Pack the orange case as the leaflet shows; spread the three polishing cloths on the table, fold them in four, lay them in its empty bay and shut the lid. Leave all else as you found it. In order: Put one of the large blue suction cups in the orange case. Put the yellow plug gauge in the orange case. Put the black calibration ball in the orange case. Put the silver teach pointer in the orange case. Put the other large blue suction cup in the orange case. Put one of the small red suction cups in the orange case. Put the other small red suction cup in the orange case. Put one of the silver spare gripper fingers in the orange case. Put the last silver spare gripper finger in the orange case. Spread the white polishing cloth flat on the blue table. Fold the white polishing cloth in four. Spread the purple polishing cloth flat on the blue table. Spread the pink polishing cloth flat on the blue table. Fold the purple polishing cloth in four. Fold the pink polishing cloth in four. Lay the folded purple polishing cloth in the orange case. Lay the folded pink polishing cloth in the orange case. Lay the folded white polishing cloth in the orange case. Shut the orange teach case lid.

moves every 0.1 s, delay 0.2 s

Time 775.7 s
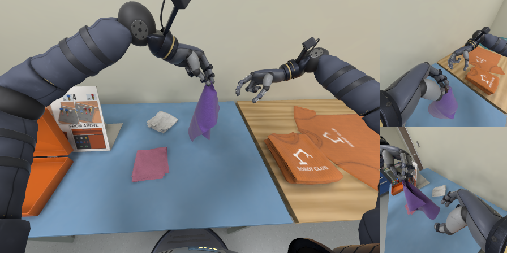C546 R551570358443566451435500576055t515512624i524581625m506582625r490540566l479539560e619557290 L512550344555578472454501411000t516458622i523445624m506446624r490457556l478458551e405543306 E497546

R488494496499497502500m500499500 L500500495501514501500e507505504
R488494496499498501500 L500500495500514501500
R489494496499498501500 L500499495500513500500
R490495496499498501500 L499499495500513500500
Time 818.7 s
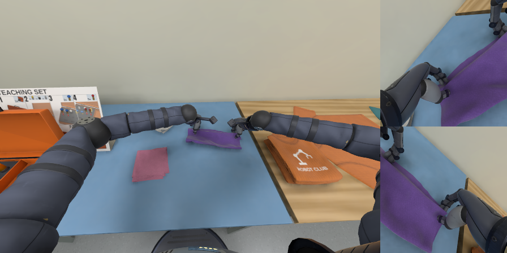C546 R559633363500600498495502600018t515531624i523563626m507564625r490541563l479539558e620563289 L506633370500600498474498403020t515471624i523435625m507435625r490460565l479461558e426574313 E497546

R501499507t500487499i500508500m500508500r500500502 L502498507t500508500i500493500m500492500
R500497506t500493499 L500497506i500495500
R500492504501500500500t500501500i500505500 L500493504501500500500
R500487501502500500500m500503500 L500488501502500500500
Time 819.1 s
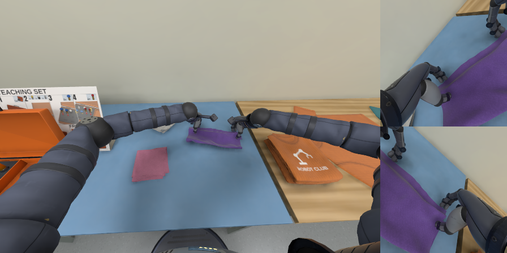C546 R559632366500600498495502600041t515515624i523571626m507571625r490540565l479539560e619563290 L507632373500600498474498403035t515478624i523428625m507428625r490460566l479461559e428574313 E497546

R499479498t500505501 L500479498i500499500e497487502
R499472494t500501501i500502500m500502500 L499471495t500502500i500498500m500499500e494482502
R498466489 L498466489e491481501
R498468486500498499500 L497468485500501500500i500499500
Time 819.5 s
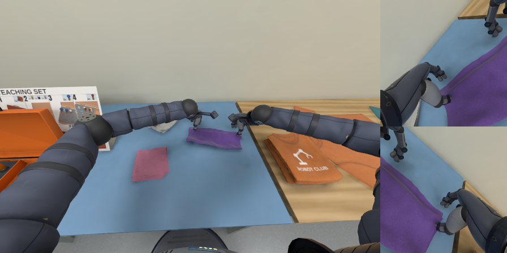C546 R559627367500600500495500600046t515516624i523576626m507577625r490540566l479539560e620561289 L507627374500600500474500403044t515483624i524424625m507424625r490460566l479461559e428571313 E497546

R499477491500493499500 L495478485500507500500
R501489499500487500500 L493490488500514500500
R501496503499483500500 L493496491500517500500
R501497504499483500500 L493497491499518500500
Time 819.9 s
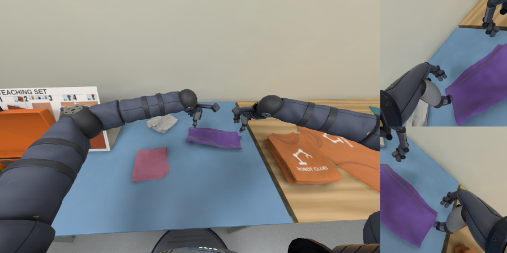C546 R558615362501600501491499600048t515515625i524578626m507578625r490540566l479539560e622557286 L505615369500600500470500404047t515484624i524422625m507423625r490460566l479461559e423565314 E497546

R501496503500483500500 L493497490499518500500
R502496502500483501500 L492497490500518500500
R501496502500483501500 L493497490500518500500
R501496503500483500500 L493497490500517500500e486497495
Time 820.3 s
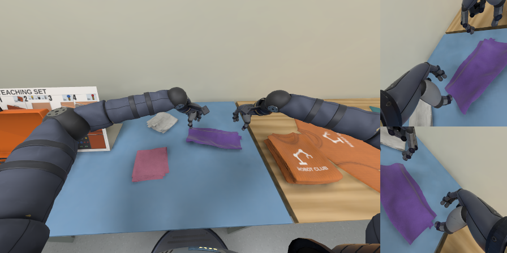C546 R559613363501600500466500594048t515515625i524578626m507578625r490540566l479539560e624557284 L502613364500600500447500415047t515484624i524422625m507423625r490460566l479461559e415564311 E497546

R501496503501483500500e499497501 L493496490500517500500e487497495
R501496503500483500500 L493496490500518500500e488498495
R501496502500485500500 L493497490499518499500
R501497501500487500500 L492497491499517500500
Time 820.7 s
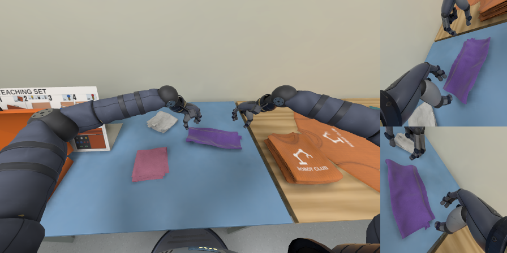C546 R559611365501600500444500583048t515515625i524578626m507578625r490540566l479539560e624556283 L499612360500600501427500432047t515484624i524422625m507423625r490460566l479461559e409563309 E497546

R501498501500490500500 L493498492500515500500
R501499501500493500500 L495497492500513500500
L496498494499510500500
R500499500500499500500 L497499496499507500500
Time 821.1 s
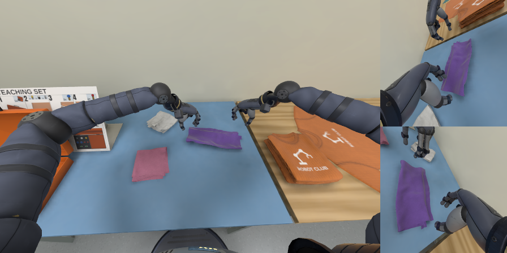C546 R560610365500600500429500571048t515515625i524578626m507578625r490540566l479539560e623556285 L496610356500600500412500452047t515484624i524422625m507423625r490460566l479461559e405564307 E497546

L498500498500504500500
hold
R500500500
hold
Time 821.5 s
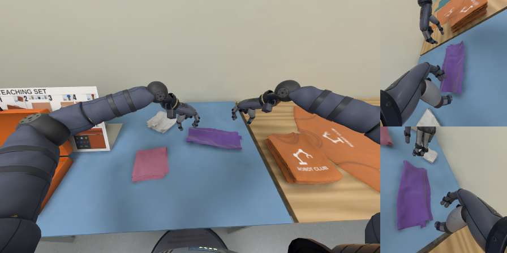C546 R560610366500600500427500568048t515515625i524578626m507578625r490540566l479539560e623556285 L495610354500600500407500462047t515484624i524422625m507423625r490460566l479461559e404565306 E497546

hold
R499502500500498500500t500501500i500499500 L499498499499499499500
R499504500500496500500t500502500m500499500 L497497499497498498500m500499500
R498507501500493500500 L494496499495496497500
R497509501500489500500 L491494498494494496500i500499500
R497512501500486500500t500505499i500497499m500498499l500500499 L489492497492493495500
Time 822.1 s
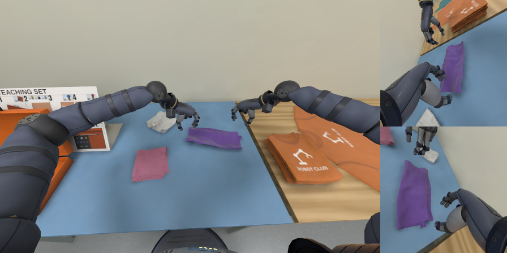C546 R560611366500600500425500566047t515516625i523577626m507578625r490540566l479539560e623557285 L495609354502600498408501461047t515484624i524422625m507423625r490460566l479461559e403565306 E497546

R496514502500485501500t500502500i500497500m500497500l501500500 L488491497491492493500t500501500m500499500
R496515502500484501500t500505499i500498500 L488491497491491493500
R496515502500484500500t500501500i500498500m500498500 L488491497490491493500i500499500
R496514501500484500500t500504500 L487491497490491493500
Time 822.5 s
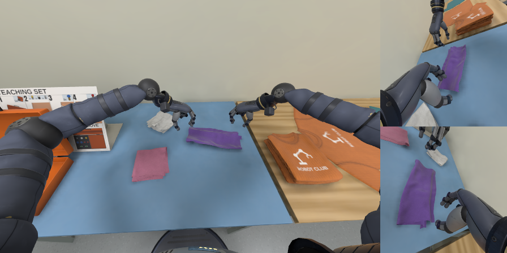C546 R558615366500600500414500551041t515520624i523575625m507575625r490540566l479539559e621560289 L491606353510599488412503452048t515484624i524422625m507422625r490460566l479461559e399566303 E497546

R496515501500484500500t500500501i500498500m500498500e490506511 L487492497490491493500t500501500
R497513502500485500500t500503500m500498500 L488491496490492493500
R498510502500488500500t500499500 L487491496490492494500t500501500i500499500m500499500
R498508501500491500500 L487491496490491494500e487498490
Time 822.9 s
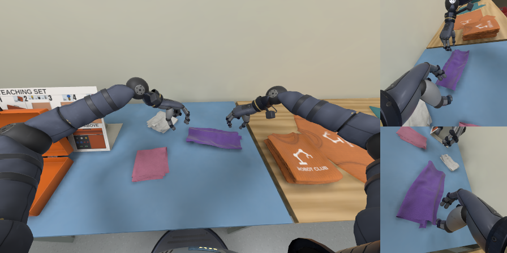C546 R557622367499600500404499529036t515522624i523573625m507573625r490540566l479539560e616564293 L486602351522594476420504440049t515485624i524421625m507421625r490460566l479461559e393567299 E497546

R498507500500494500500 L488492496491491493500t500501500e487497490
R499509500500497500500 L489493497492493494500e489501490
R500513500 L490494497493494495500e492503492
R500514500 L493495498494495496500e494502494
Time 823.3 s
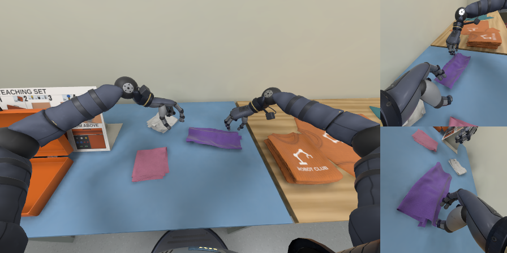C546 R556626368499600500401499515036t515522624i523572625m507572625r490540566l479539560e613566297 L481598349535588467429502430051t515486624i524420625m507420625r490460566l479461559e388567295 E497546

R501513500 L495497498496496497500e495499496
R500509500 Le498500498
R500506500
R500505500
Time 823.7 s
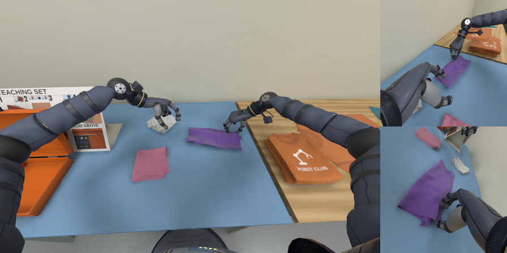C546 R556631368499600500401499514036t515521624i523572625m507572625r490540566l479539560e612568297 L478596348543582463434500424051t515486624i524420625m507420625r490460566l479461559e385568292 E497546

R500504500 L500500500
R500503499
hold
hold
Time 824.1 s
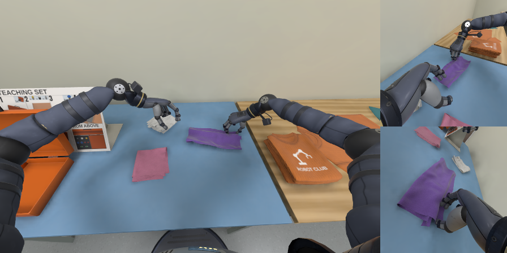C546 R556634368499600500401499514036t515521624i523572625m507572625r490540566l479539560e612569298 L478596348544582463435500424051t515486624i524420625m507420625r490460566l479461559e385568292 E497546

hold
R501504500t500501500
R501505500t500503500i500498500m500498500
Rt500505499l500500499
Rt501511498i500495499m500496499r500500497l500500498
Rt501515497i500493499m499494498l500500497
R501505499r500500497
Rr500500497l501500497
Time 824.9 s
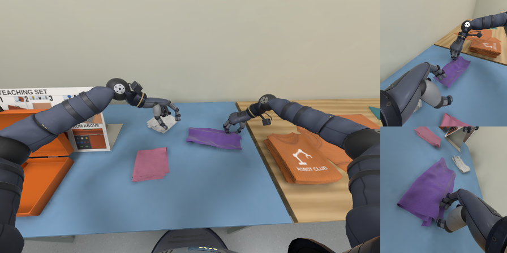C546 R556634368499600500401499514026t515528623i523569625m507569624r490540564l479539558e612569298 L478596348544582463435500424051t515486624i524420625m507420625r490460566l479461559e385568292 E497546

Rt500500501m500499500r500500497
Rt500497501m501500501r500500497l500501498
Rt500496501i500500501r500500499
Rt499494501i500502501m500501501r500500502l500500501
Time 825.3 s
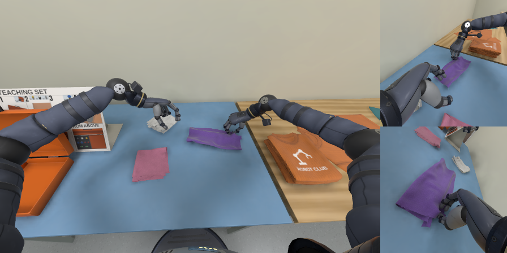C546 R556634368499600500401499514014t516536622i523564624m506565623r491540560l479539555e612570298 L478596348544582463435500424051t515486624i524420625m507420625r490460566l479461559e385568292 E497546

Rt499496502i500503501m500502501r500500506l500499505
Rt500502500i500501500m500500501r499500504l500499504
Rt501507499i500498500m500497500r499501499l500501500
Rt501507498m500496499r500500497l501500497
Rt501508498i500495499m500496499r500500497l501501497
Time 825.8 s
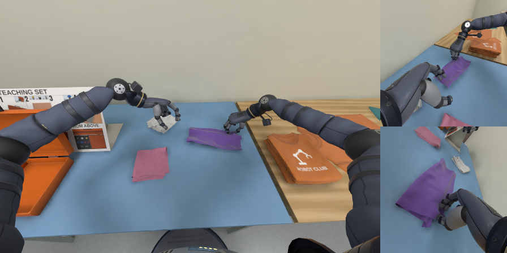C546 R556634368499600500401499514017t515533623i523565625m506566624r490540565l479539558e612570298 L478596348544582463435500424051t515486624i524420625m507420625r490460566l479461559e385568292 E497546

Rt500507498m500496499r500500497l501501498
Ri500496499l500500498
Rt500502500r500501497l500500498
Rt500498502i500500501m500501501l500500498
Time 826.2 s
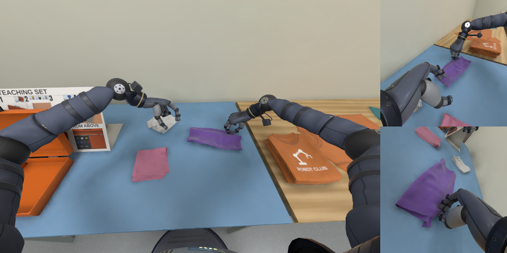C546 R556634368499600500401499514005t516542621i523561624m506561623r490540561l479540555e612570297 L478596348544582463435500424051t515486624i524420625m507420625r490460566l479461559e385568292 E497546

Rt499496502i500501501r500501498l500501498
Rt499495502r500501499
Ri500501501m500501501r500501500l500501500
Rt499496501i500502501r500500502l500500502
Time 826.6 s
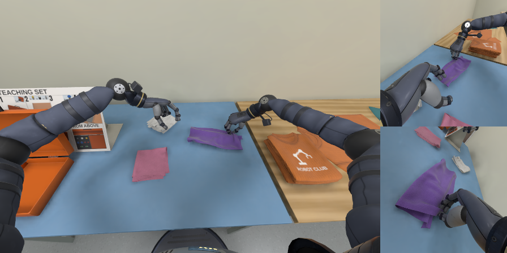C546 R556634368499600500401499514003t516541622i523560624m506560624r490541558l479541552e612570298 L478596348544582463435500424051t515486624i524420625m507420625r490460566l479461559e385568292 E497546

Rt499496501m500502501r500500503l500499503
Rt500500501i500500501m500499500r500499503
Rt501505499i500498500m500498500r500500501
Rt501509497i500496499m500496498r500501498l501501498
Rt501509497i500495499m500495499r500500497
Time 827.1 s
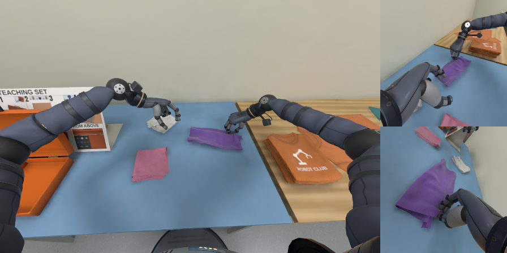C546 R556634368499600500401499514005t515540623i523560624m506560624r490541561l478540555e612570298 L478596348544582463435500424051t515486624i524420625m507420625r490460566l479461559e385568292 E497546

Rr500501497
Rr499501498l500501498
Rt501507498i499496499r499501498
Rm500497499
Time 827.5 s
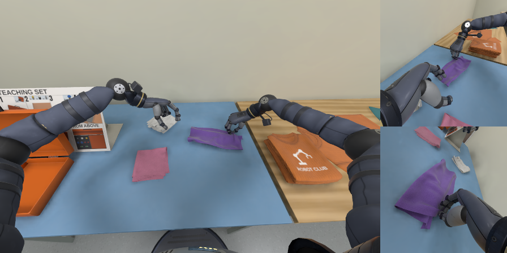C546 R556634368499600500401499514000t516543622i523557624m506557624r490542558l479541552e612570298 L478596348544582463435500424051t515486624i524420625m507420625r490460566l479461559e385568292 E497546

Rt501508497l500500499
Ri499495499m499496498r500501499
hold
R502503500
R502501500
R502497500
R501493500
R499489499
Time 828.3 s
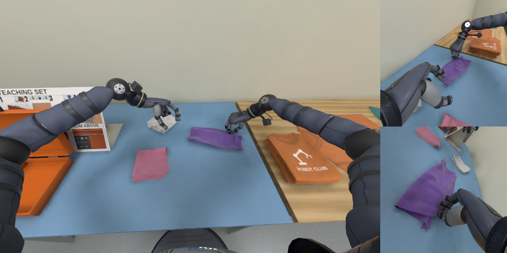C546 R556634368499600500401499514000t516543622i523557625m505555623r490543556l478542551e612570297 L478596348544582463435500424051t515486624i524420625m507420625r490460566l479461559e385568292 E497546

R497488498501500500500
R495485497503500500500
R493481497504500499500
R490474495505500499500
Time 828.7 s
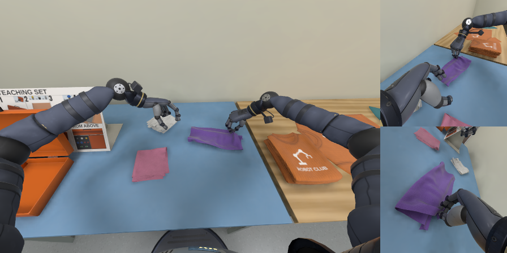C546 R555629367499600501401499514000t516544622i523557625m505555623r490543556l478542551e613568297 L478596348544582463435500424051t515486624i524420625m507420625r490460566l479461559e385568292 E497546

R488469493505501499500
R486465493506501499500e507484494
R486465493506501498500e505482496
R486465493507501498500e505482496
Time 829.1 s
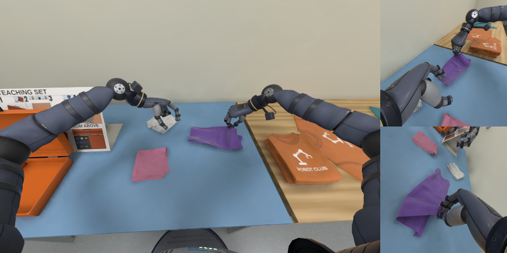C546 R551618365501600509401499515000t516544622i523557625m505555623r490543556l478542551e616564294 L478596348544582463435500424051t515486624i524420625m507420625r490460566l479461559e385568292 E497546

R487465493507501499500
R488464494507501499500
R489464494507502498500
R489464495508502498500
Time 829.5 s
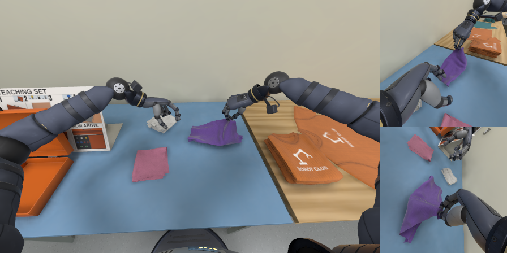C546 R545602363503598519401500516000t516544622i523557625m505555623r490543556l478542551e618556292 L478596348544582463435500424051t515486624i524420625m507420625r490460566l479461559e385568292 E497546

R490464496508502498500
R490463496508501498500
R490463496508501498500e499484499
R491464496509502498500e498483499
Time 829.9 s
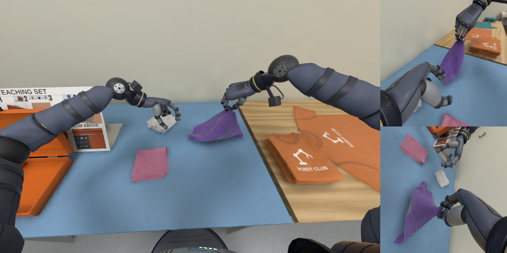C546 R541587361507595530402501519000t516544622i523557625m505554623r490543556l478542551e619551291 L478596348544582463435500424051t515486624i524420625m507420625r490460566l479461559e385568292 E497546

R491464497509502498500e497484500
R490463497509502498500e496485501
R490463497508501498500e496484501
R491464496508501498500
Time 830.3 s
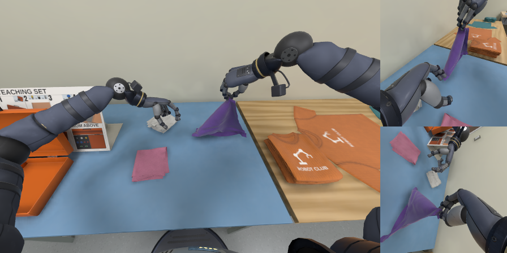C546 R537571360511590542402501522000t516544622i523557625m505554623r490543556l478542551e618544291 L478596348544582463435500424051t515486624i524420625m507420625r490460566l479461559e385568292 E497546

R491464496509502498500
R491463496509502498500
R491463497509502498500
R491466497508502498500
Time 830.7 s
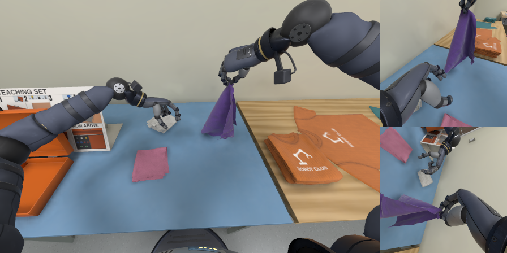C546 R533555359514584553403501524000t516544622i523557625m505554622r490543556l478542551e616538291 L478596348544582463435500424051t515486624i524420625m507420625r490460566l479461559e385568292 E497546

R492471498507501498500
R494477498506501499500e494487500
R496482498505501499500e496488498
R497489498
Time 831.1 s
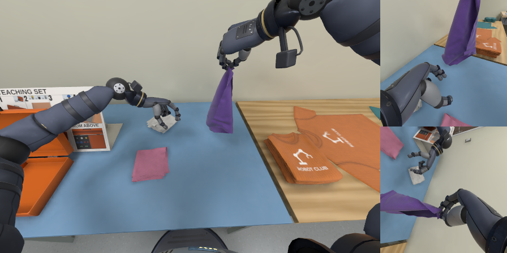C546 R530541358518577562404501526000t516544622i523557625m505553622r490543556l478542551e612531293 L478596348544582463435500424051t515486624i524420625m507420625r490460566l479461559e385568292 E497546

hold
hold
hold
hold
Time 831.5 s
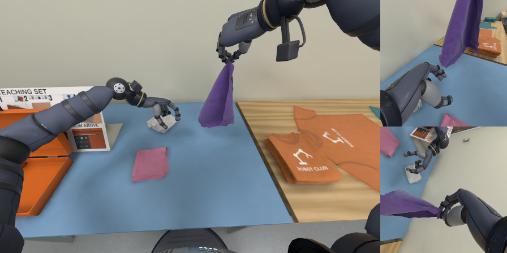C546 R529537358519575564404501527000t516544622i523557625m505553622r490543556l478542551e611528292 L478596348544582463435500424051t515486624i524420625m507420625r490460566l479461559e385568292 E497546

hold
hold
hold
hold
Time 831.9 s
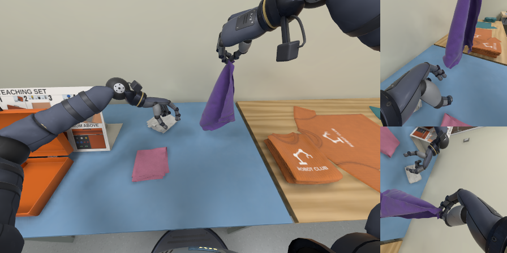C546 R529537358519575564404501527000t516544622i523557625m505553622r490543556l478542551e611528292 L478596348544582463435500424051t515486624i524420625m507420625r490460566l479461559e385568292 E497546

hold
R500499500
hold
hold
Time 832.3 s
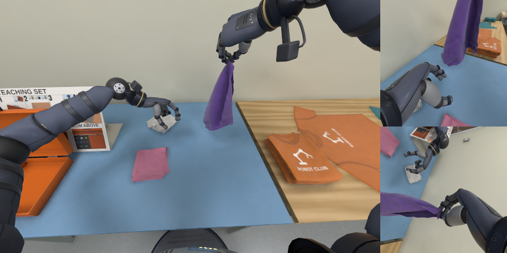C546 R529537358519575564404501527000t516544622i523557625m505553622r490543556l478542551e611528292 L478596348544582463435500424051t515486624i524420625m507420625r490460566l479461559e385568292 E497546

hold
hold
hold
hold
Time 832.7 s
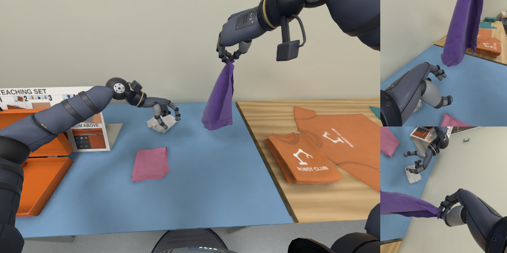C546 R529537358519575564404501527000t516544622i523557625m505553622r490543556l478542551e611528292 L478596348544582463435500424051t515486624i524420625m507420625r490460566l479461559e385568292 E497546

hold
hold
hold
hold
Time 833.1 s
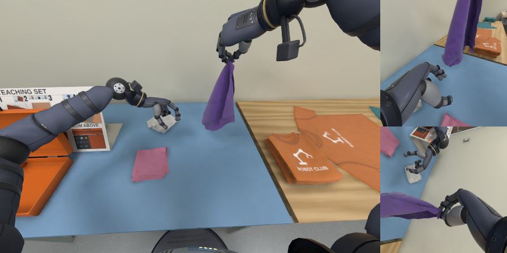C546 R529537358519575564404501527000t516544622i523557625m505553622r490543556l478542551e611528292 L478596348544582463435500424051t515486624i524420625m507420625r490460566l479461559e385568292 E497546

hold
hold
hold
hold
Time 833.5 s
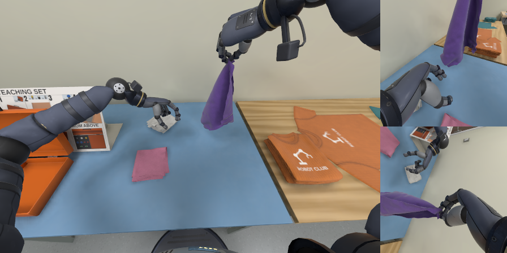C546 R529537358519575564404501527000t516544622i523557625m505553622r490543556l478542551e611528292 L478596348544582463435500424051t515486624i524420625m507420625r490460566l479461559e385568292 E497546

hold
hold
hold
hold
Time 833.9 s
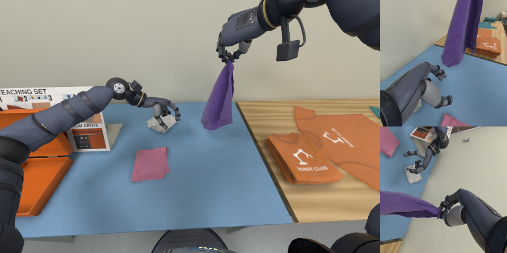C546 R529537358519575564404501527000t516544622i523557625m505553622r490543556l478542551e611528292 L478596348544582463435500424051t515486624i524420625m507420625r490460566l479461559e385568292 E497546

hold
hold
hold
hold
